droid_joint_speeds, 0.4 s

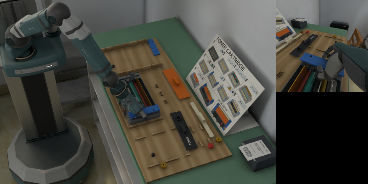R joints -43 47 99 -10 57, 515 482 72, -12 58 -80, 99 2 -14, 18, tips 17 25 107, 18 70 107, 6 45 62. Torso joints 674. Base. Camera 1621 62 1386, -67 23 -71, 33 94 0

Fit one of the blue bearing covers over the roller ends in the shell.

[0.00, 0.01, 0.00, -0.01, 0.00, 0.97, 0.000, 0.000, 0.000, 0.000, 0.000, 0.000, 0.000, 0.000, 0.000, 0.000, 0.000, 0.000, 0.000]
